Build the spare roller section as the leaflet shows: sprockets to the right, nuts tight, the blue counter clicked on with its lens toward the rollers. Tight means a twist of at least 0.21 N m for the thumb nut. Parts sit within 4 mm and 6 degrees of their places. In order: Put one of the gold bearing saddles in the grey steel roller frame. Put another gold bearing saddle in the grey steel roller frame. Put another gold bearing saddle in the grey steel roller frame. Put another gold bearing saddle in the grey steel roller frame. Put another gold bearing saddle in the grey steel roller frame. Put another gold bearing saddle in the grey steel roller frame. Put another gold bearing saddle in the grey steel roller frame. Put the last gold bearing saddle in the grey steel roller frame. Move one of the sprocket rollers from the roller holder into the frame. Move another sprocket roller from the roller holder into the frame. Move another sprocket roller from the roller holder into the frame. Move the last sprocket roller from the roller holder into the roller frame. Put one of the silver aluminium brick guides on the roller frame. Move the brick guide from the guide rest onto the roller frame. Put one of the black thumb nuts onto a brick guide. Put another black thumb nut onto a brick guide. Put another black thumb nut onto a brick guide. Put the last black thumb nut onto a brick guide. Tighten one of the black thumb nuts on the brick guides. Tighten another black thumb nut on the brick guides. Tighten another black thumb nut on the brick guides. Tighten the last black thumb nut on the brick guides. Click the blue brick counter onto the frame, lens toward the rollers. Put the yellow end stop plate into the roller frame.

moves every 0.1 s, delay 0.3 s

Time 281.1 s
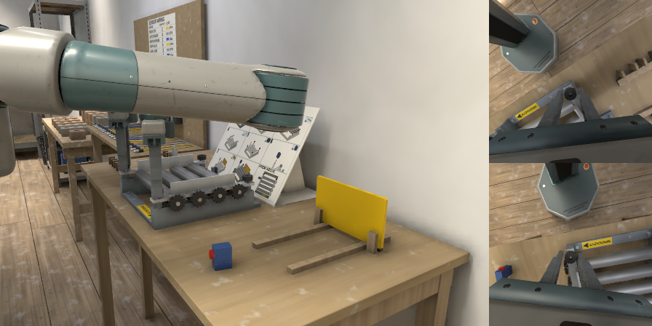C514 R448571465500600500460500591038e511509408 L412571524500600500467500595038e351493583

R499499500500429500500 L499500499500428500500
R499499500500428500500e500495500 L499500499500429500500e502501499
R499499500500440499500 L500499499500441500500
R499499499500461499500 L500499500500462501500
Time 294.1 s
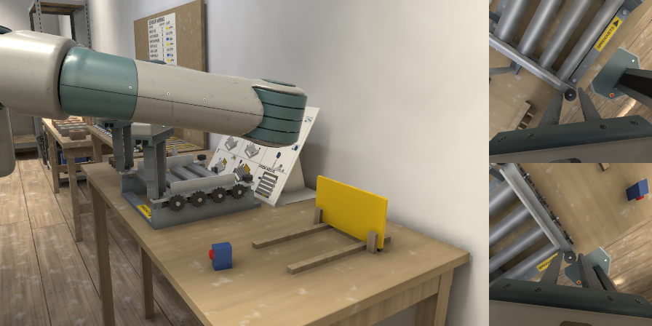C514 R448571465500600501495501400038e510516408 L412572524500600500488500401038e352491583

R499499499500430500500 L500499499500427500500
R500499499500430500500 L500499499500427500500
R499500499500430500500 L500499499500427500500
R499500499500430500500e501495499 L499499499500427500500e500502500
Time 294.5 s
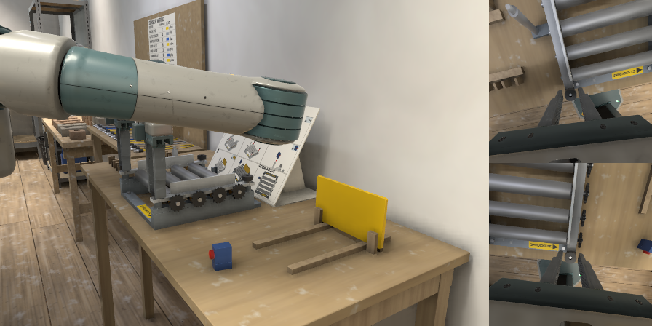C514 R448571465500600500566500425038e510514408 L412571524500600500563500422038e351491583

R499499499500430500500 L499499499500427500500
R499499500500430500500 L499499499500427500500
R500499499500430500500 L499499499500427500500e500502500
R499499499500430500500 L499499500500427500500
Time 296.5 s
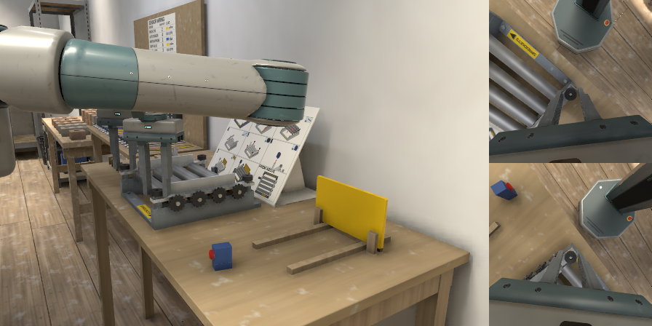C514 R448571465500600500400500506038e511508408 L412571525500600500400500493038e352495583

hold
hold
hold
R500499499500500500481 L500500499500500500481
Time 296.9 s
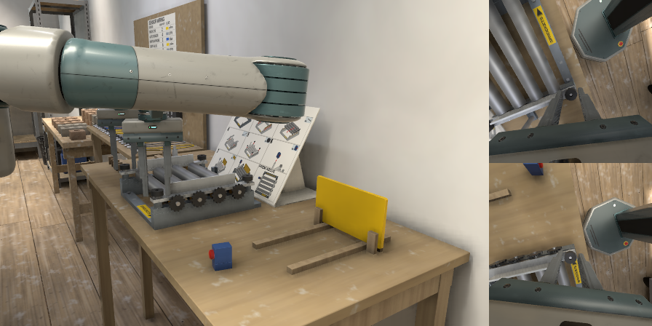C514 R448571465500600500402500483038e511507408 L412571524499600501405500469038e352495583

hold
hold
hold
R499500499500504500500 L500500500500504500500
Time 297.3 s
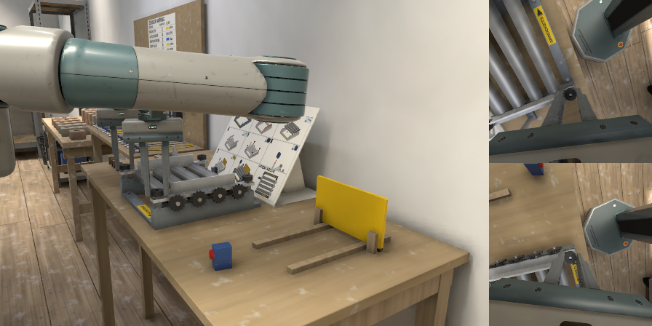C514 R448571465500600500402500483029e511507408 L411571524499600500405500469029e352495583

R499500499500521500500 L500500500500522500500e500497500
R499500499500540500500 L500500500500542500500
R499500499500555500500 L500500500500558500500
R499500499500562500500 L500500500500565500500
R500500499500564500500e500503500 L500500500500568500500e501498501
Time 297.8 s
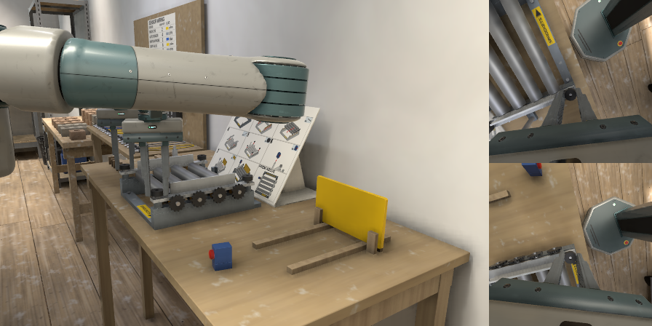C514 R448571465500600500400500494029e511507408 L411571524499600500402500480029e352494583

R500500499500565500500 L500500500500569500500
R500500499500565500500 L500500500500569500500
R500500499500565500500 L500500500500569500500e498499501
R500500499500564500500 L500500499500569500500
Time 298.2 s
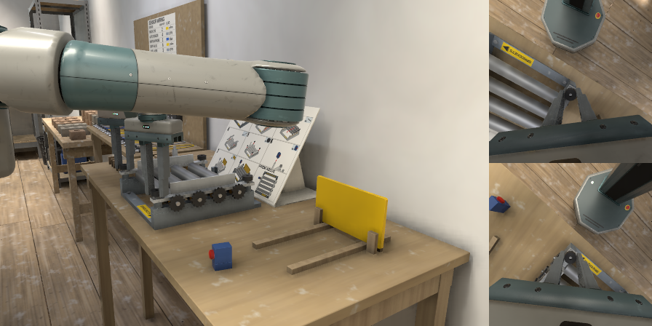C514 R448571465500600500419501558029e511509408 L411571524500600501413499549029e352494583

R500500499500564500500e500504498 L500500499500569500500
R500500499500565500500 L500500499500569500500
R500500499500565500500 L500500499500569500500
R500500499500565500500 L500500499500568500500e500499500
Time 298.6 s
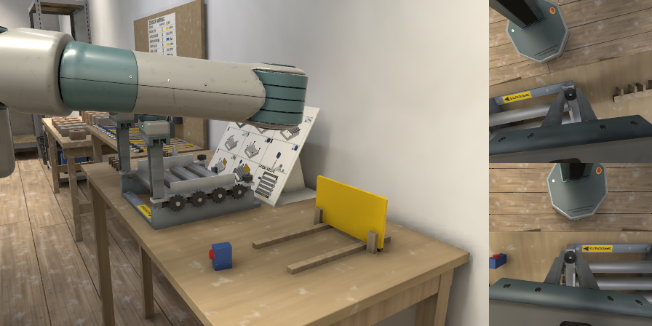C514 R448571465500600499478501597029e510510409 L411571524500600501471499596029e352493583

R500500499500565500500 L500500499500568500500
R500500499500565500500e501503497 L500500499500568500500
R500500499500565500500 L500500499500568500500e501498499
R500500499501565500500 L500500499500568500500
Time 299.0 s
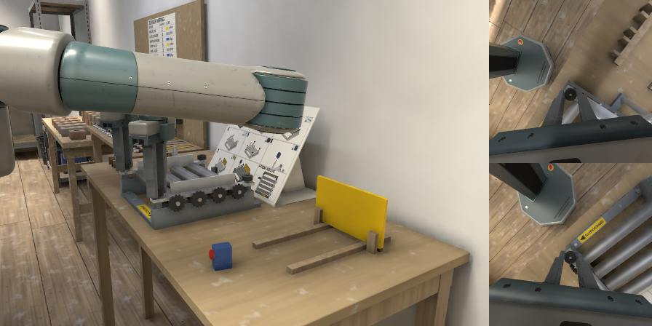C514 R448571465500600499548501588029e510512408 L411571524500600500546499589029e351493583

R500500499501565500500 L500500499500569500500
R500500499500565500500 L500500499500569500500
R499500499500564500500e500504499 L500500499500568500500e501499500
R499500498500564500500 L500500499500568500500
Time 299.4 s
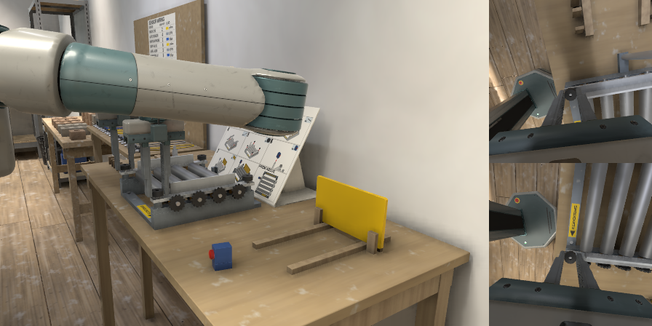C514 R448571465499600500594501533029e510513408 L411572524501600500595499532029e351492583

R499500499500563500500 L500500499500566500500
R499500498500556500500 L500500499500558500500
R499500499500547500500 L500500499500548500500e502499499
R499500499500539500500 L500500499500540500500
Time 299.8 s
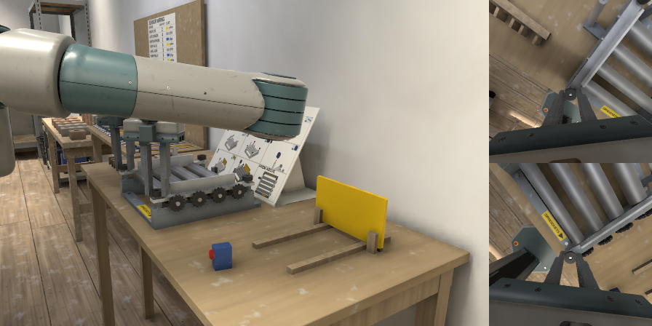C514 R448572465500600500593501463029e510514408 L412572524500600500590499457029e351492583

R499500499500536500500e500501500 L500500499500537500500
R499500499500535500500 L500500499500536500500
R499500499500535500500 L499500499500536500500
R499500499500535500500 L499500498500535500500
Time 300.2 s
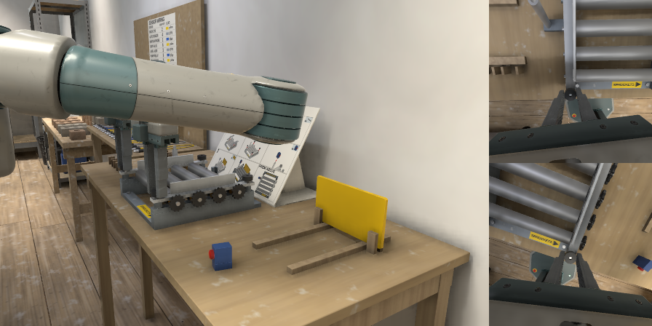C514 R448572465500600501561500421029e510515408 L412572524500600499555499416029e351491583

R500500499500533500500 L499499499500533500500
R500499499500524500500 L499499499500524500500
L500499499500514500490
R499499499500506500500
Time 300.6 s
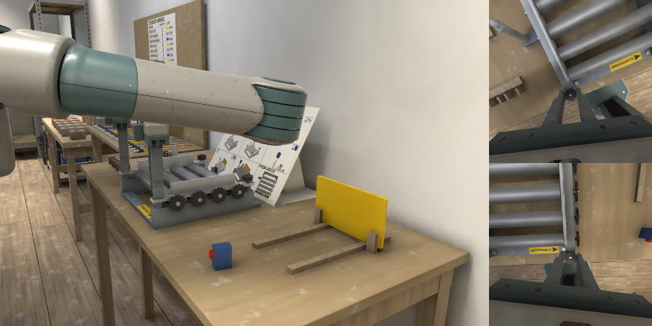C514 R448572465500600500526500403028e510516408 L412572524500600500518500402027e352492583

hold
hold
hold
hold
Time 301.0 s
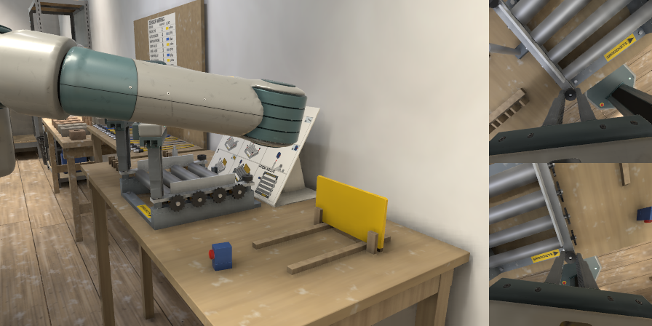C514 R448572465500600500511500401027e510516408 L412572524499600500503500400027e352492583

hold
R499499499500501500511 L500499499500501500511
hold
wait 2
R500500500500488500500 L499500499500488500500
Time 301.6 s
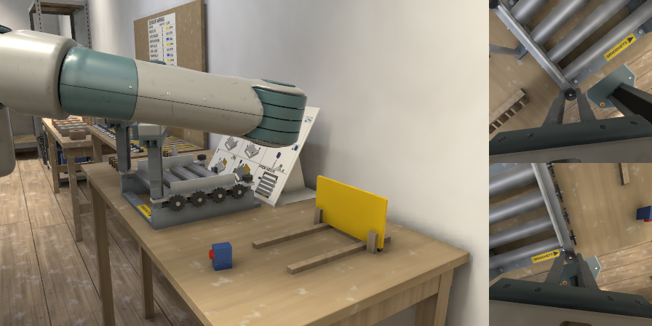C514 R448572465500600500510500400038e510516408 L412572524499600500502500400038e352492583

R499500499500466500500 L499500499500466500500e500499500
R499500499500458500500 L499499499500458500500
R499499499500467500500 L499499500500467500500
hold
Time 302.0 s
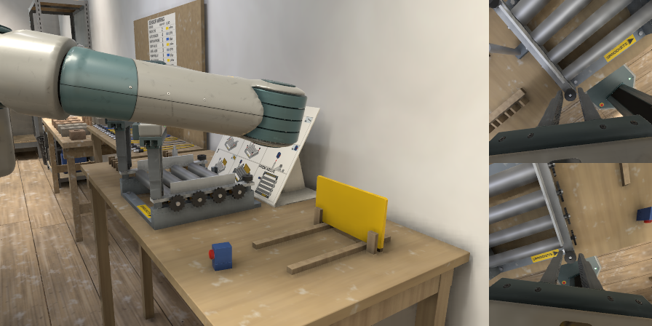C514 R448572465500600500515500401038e510516408 L412572524499600499508500400038e352492583

hold
hold
hold
hold
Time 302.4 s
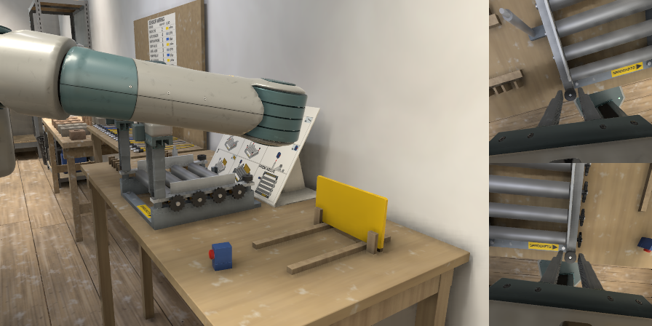C514 R448572465500600500548500412038e510516408 L412572524499600499541499409038e352491583

L499499499
R499499499501500500481 L499499499501500500481
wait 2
R500499499500500500500
R500499499500504500500 L499499499500504500500
R500499499500512500500e500497500 L499499499500512500500
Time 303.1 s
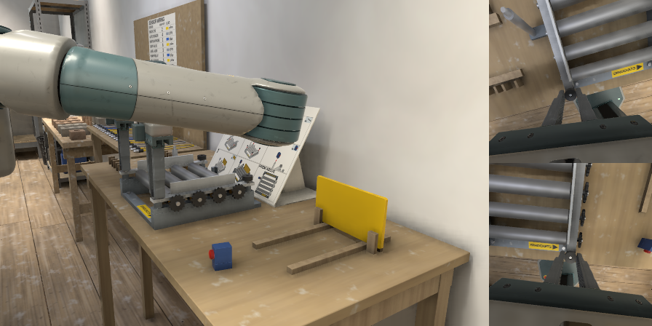C514 R448572465500600501548501412029e510516408 L412572524499600500541500409029e352491583

R500499499500519500500 L499499499500519500500
R500499499500524500500 L500499499500524500500
R499499499500525500500 L500499499500525500500
R499499499500525500500 L500499499500525500500
R499499499500521500500 L499499499500521499500
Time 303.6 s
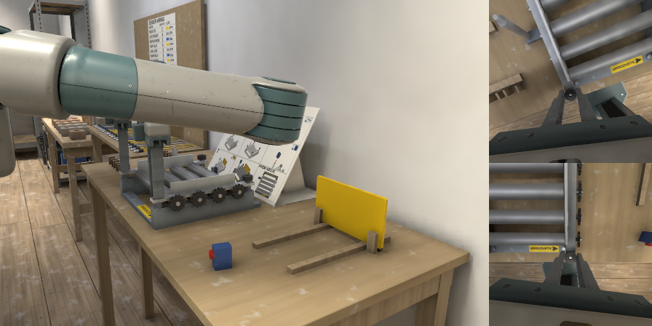C514 R448572465500600501534501406029e510515408 L411572524499600500526500404029e352491583

hold
L499499499
L499499499500503500500
hold
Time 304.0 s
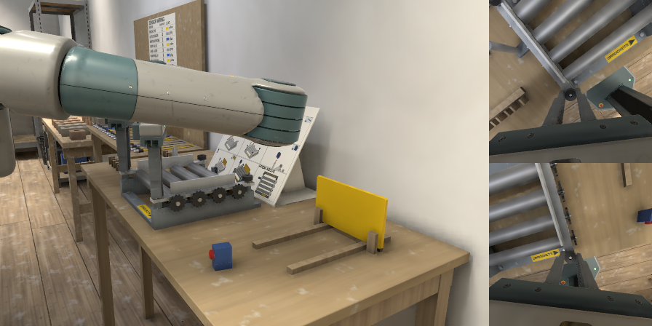C514 R448572465500600501511501401027e510516408 L412572524500600500503500400027e352492583

hold
R500500499500501500511 L499499499500501500511
hold
hold
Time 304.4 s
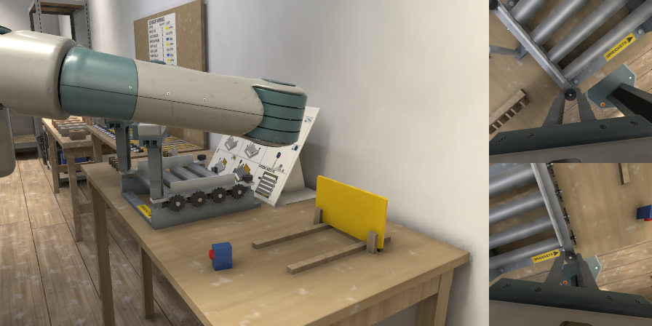C514 R448572465500600500509500400027e510516408 L412572524500600500502500400027e352492583

hold
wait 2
R499485499 L500487499500499500500e499489500
R501471498500499500500 L499474500500496500500
R511457494500497499500 L495459505500490500500
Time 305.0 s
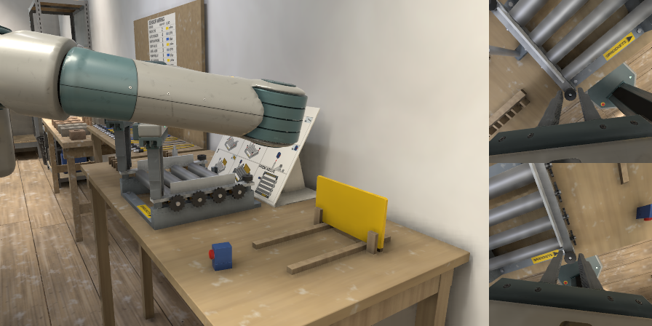C514 R448572465500600500509500400038e510516408 L412572524500600500501500400038e351492583

R523454487500494500503 L488452511500484500500
R539466479500493500500 L479455522500479500500
R551483472500493500500 L470463531500478500500e448481505
R556501465500493500500 L463476539500478501500
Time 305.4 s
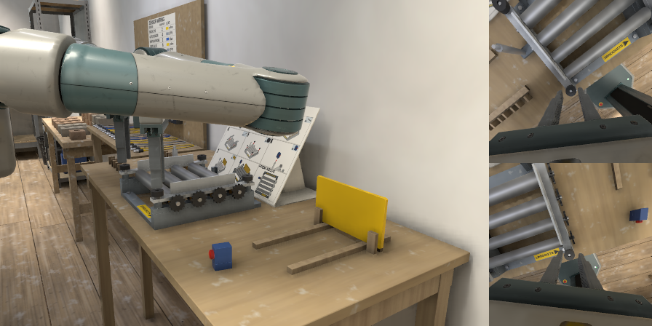C514 R451561463500600501511500401040e511509406 L410561526500600500509500400038e348485583

R557510460500494500500 L458485544500479501500
R551515453500494499500 L455491547500479501500
R545515448500494499500e486502417 L453493549500479501500
R537515442500494499500e480497419 L453493550501479500500
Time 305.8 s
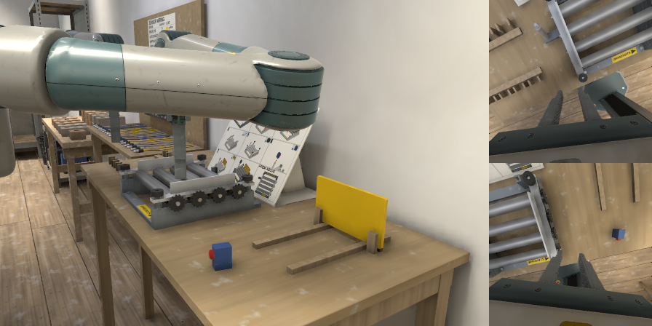C514 R468558454499600501519501402041e512507382 L400552537500600499534499406038e329480585

R531515438499494499500 L453494550501480500500
R527516436499494499500 L454494550501480500500
R523518439500495499500 L454494550500480501500
R517521454500495500500 L455494549500479501500
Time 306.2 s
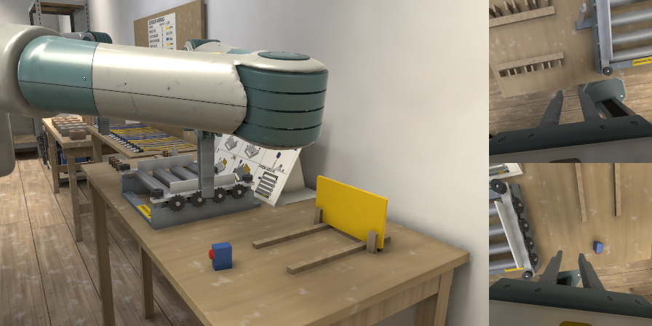C514 R482563436499600501526501403041e506507355 L385550554500600499555499416038e305483583

R510523471 L456494548501480501500
R505521486 L462495541501483501500
R502516495 L470496533501487501500
R500510498 L481497520
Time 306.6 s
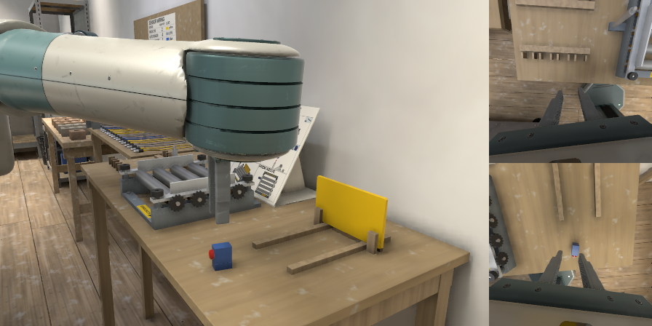C514 R488569420500600501531501405041e498505337 L373548568500600499570499429038e291487580

R499506499 L490498509501496500500
R499503499
hold
hold
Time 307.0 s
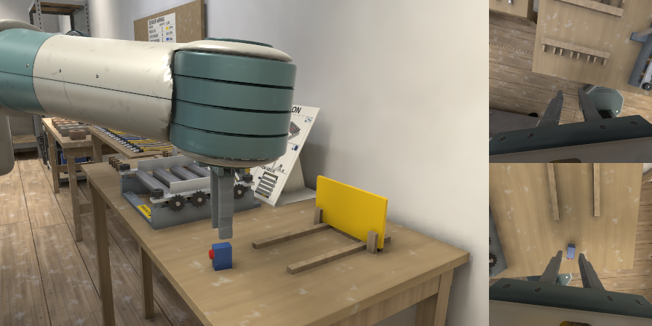C514 R489575418499600500532501405041e496506333 L363547578500600499580499440038e279490576

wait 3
L500499499
hold
hold
R499510499500499499500e501509502 Le502504501
R499520499
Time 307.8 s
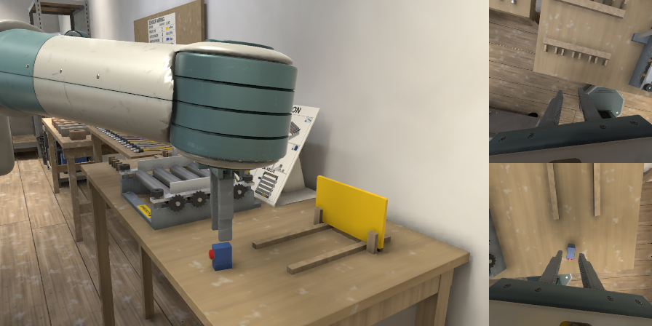C514 R489575418500600501532501405041e496506333 L363547578500600500580500440038e279490575

R499527499
R500526499
R500521499
R499515499
R499509499
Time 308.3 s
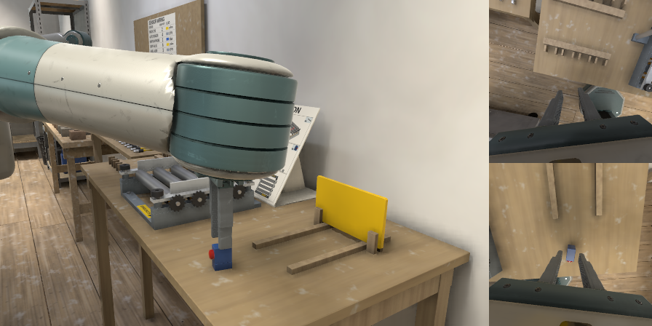C514 R489580418500600500532500405041e496509333 L363547578500600500580500440038e279491576

R500505499
hold
hold
hold
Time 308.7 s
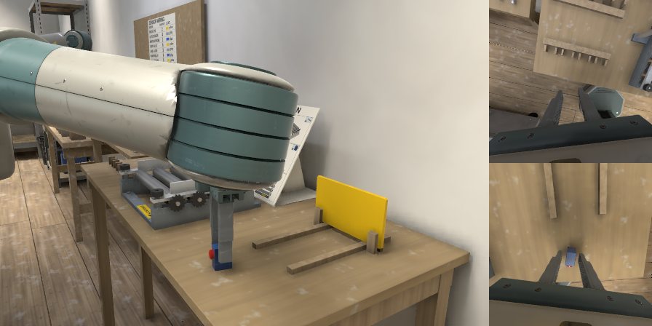C514 R489586418500600500533500405041e496511333 L363547578500600500580500440038e279491576

R499500500500499500468
hold
hold
hold
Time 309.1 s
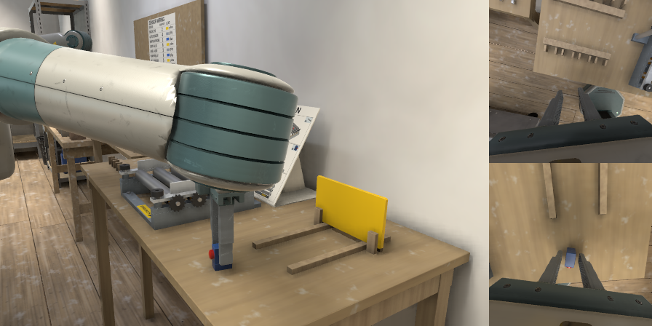C514 R489587418500600500533500405030e496511333 L363547578500600500580500440038e279491576

hold
R499499499
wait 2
R499485500500497500500
R499470502500493500500
R497453509500486500500
R494445517500481500500
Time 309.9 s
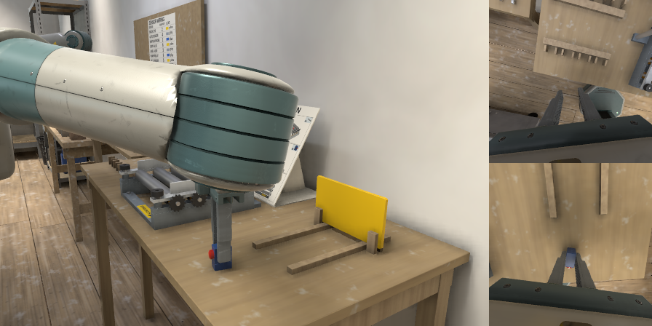C514 R488586418500600500534500406021e496511334 L363547578500600500580500440038e279491576

R489446530500477500500
R486453541499475500500e528495553
R482466553499475500500
R480476561499475500500
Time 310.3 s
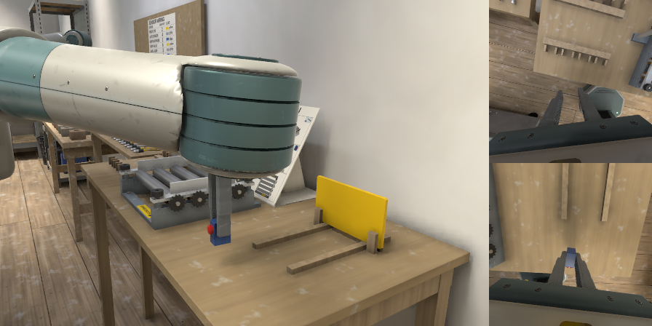C514 R488573422500600501547500412021e498509336 L363547578500600500580500440038e279491576

R478484567500476500500
R476488569500477500500
R476490569501478500500e512500588
R476490570501478500500e508488582
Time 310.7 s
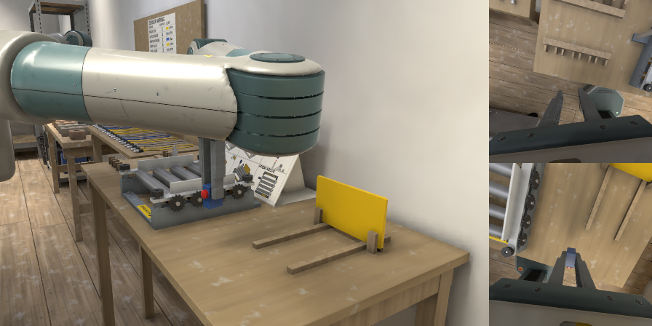C514 R481561442500600500572500431021e509508363 L363547579500600500580500440038e279492576

R476491569501478500500e502484581
R477491570501478500500e497486580
R476491569501478500500e492492579
R477491570501478500500e488493576
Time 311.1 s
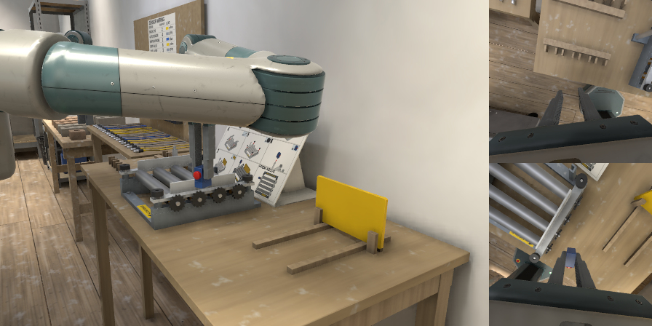C514 R474558464500600499587500451021e512506391 L363547579500600500580500440038e279491575

R477491569501478500500e485482571
R477491569502478500500e481479567
R477490569502478500500e478481565
R477491569502478500500 Le502501501
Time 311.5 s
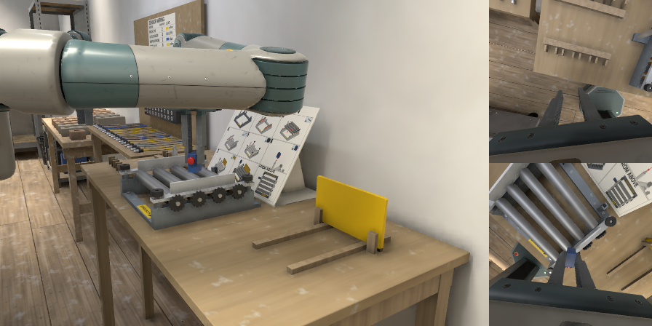C514 R467556488500600499597500474021e509502416 L363547579500600500580500440038e279491575

R478491569501478500500
R478492569501478500500
R478491570501478500500
R477490569502477499500
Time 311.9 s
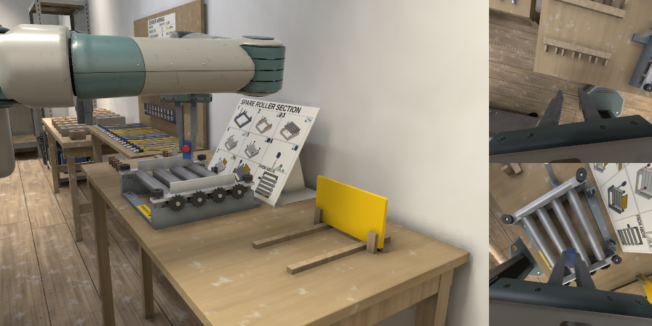C514 R459553510500600499600500499021e502497438 L363547579500600500580500440038e279491575

R477490569502477499500
R478491569502478499500
R478493568501478500500
R480498563501478500500
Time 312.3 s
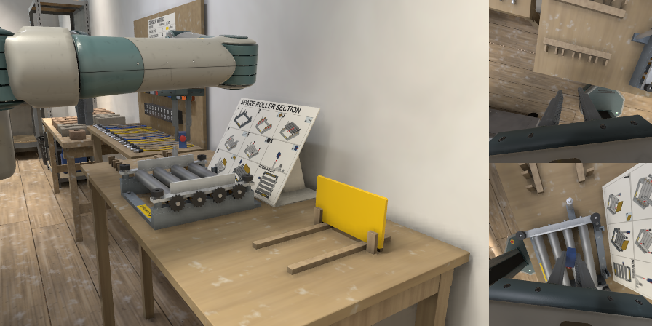C514 R452550533500600499597500525021e489495458 L363547579500600500580500440038e279491575

R485509546502482500500
R492518527502487499500
R498518511502492499500
R501511502
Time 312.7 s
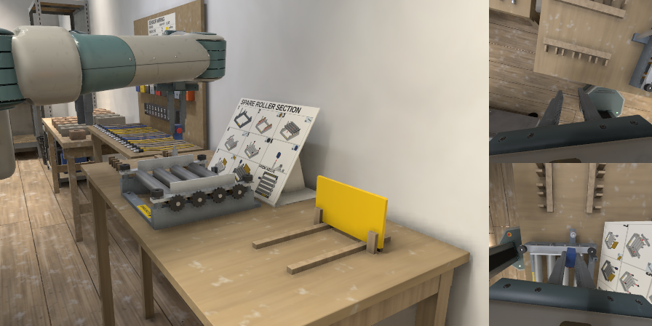C514 R445549555499600499588501547021e472493474 L363547579500600500580500440038e279491576

hold
L500499499
hold
hold
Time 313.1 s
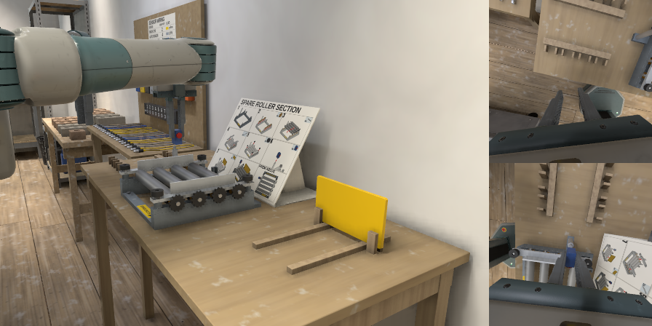C514 R445554558500600500585500553021e470495476 L363547578500600500580500440038e279491576

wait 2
R501499497
hold
R501499497
hold
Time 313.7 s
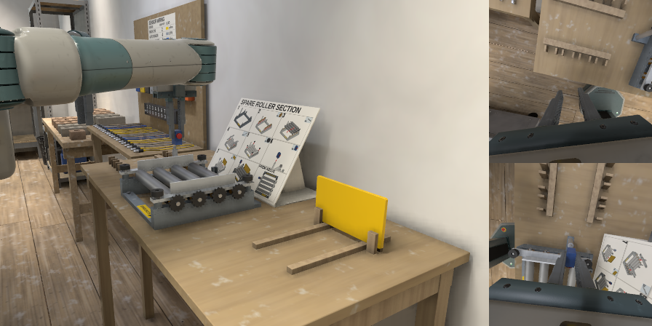C514 R444554558500600500585500553021e470495476 L363547579500600500580500440038e279491576

hold
hold
hold
hold
